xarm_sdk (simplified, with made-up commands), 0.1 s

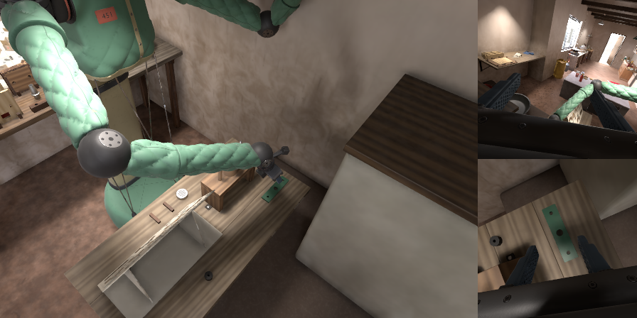R 807 110 131, 12 44 -89, 97 -25 1, 62. L 702 409 855, 41 -91 -7, -91 -42 0, 110. Camera 1096 -593 1084, -35 54 -76, 79 60 6
right.set_servo_cartesian([807.3, 110.2, 131.0, 179.1, -27.3, 76.1])
right.set_gripper_position(481)
left.set_servo_cartesian([702.3, 408.9, 855.4, -176.3, -85.9, -69.2])
left.set_gripper_position(850)

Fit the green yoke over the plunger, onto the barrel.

right.set_servo_cartesian([814.9, 119.3, 87.2, 179.8, -26.6, 84.2])
left.set_servo_cartesian([702.4, 408.9, 855.3, -174.7, -85.9, -70.7])
